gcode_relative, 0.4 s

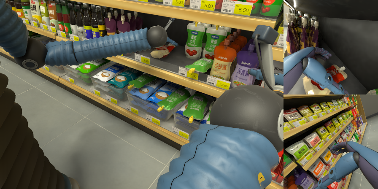R 797 -17 657, 45 86 -26, 89 -46 0, 116, tips 15 -27 139, 23 111 142, 6 111 142, -11 111 137. L 716 672 481, 66 54 -53, 61 -79 -5, 116, tips 15 27 139, 23 -111 142, 6 -111 142, -10 -111 138. Camera 468 -317 866, 10 81 -58, 99 -13 -2

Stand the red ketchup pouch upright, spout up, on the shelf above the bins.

T2 G91 G1 X6.5 Y13.3 Z-10.3 A-2.2 B5.5 C5.6 S116.2
